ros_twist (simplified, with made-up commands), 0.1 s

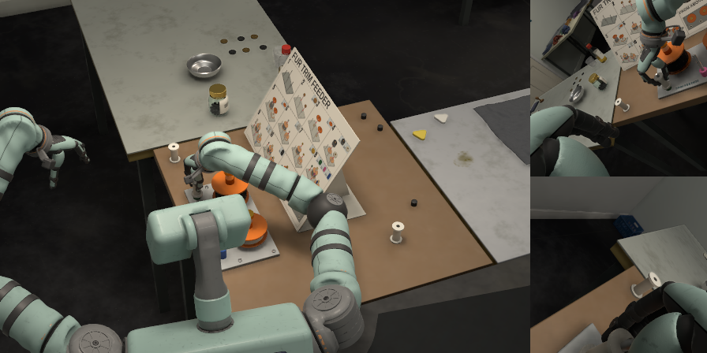R 719 -38 55, 0 0 -100, 94 34 0, 12, tips 13 25 104, 18 49 105, 3 50 105. L 610 244 252, -1 0 -100, -71 71 0, 81, tips 13 11 103, 18 -89 104, 4 -89 106. Base. Camera -731 103 1428, 71 -16 -68, -21 -98 0

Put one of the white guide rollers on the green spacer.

right_twist: {linear: {x: -0.003, y: 0.010, z: -0.004}, angular: {x: -0.01, y: 0.00, z: 0.09}}
right_gripper: {position: 0.000}
right_thumb: {thumb_x: -0.011, thumb_y: -0.052, thumb_z: 0.022}
right_index: {index_x: 0.012, index_y: 0.031, index_z: 0.020}
right_middle: {middle_x: 0.002, middle_y: 0.010, middle_z: 0.011}
left_twist: {linear: {x: 0.000, y: 0.000, z: 0.000}, angular: {x: 0.00, y: 0.00, z: 0.00}}
left_gripper: {position: 0.081}
left_thumb: {thumb_x: 0.000, thumb_y: 0.000, thumb_z: 0.000}
left_index: {index_x: 0.000, index_y: 0.000, index_z: 0.000}
left_middle: {middle_x: 0.000, middle_y: 0.000, middle_z: 0.000}
cmd_vel: {linear: {x: 0.000, y: 0.000}, angular: {z: 0.00}}
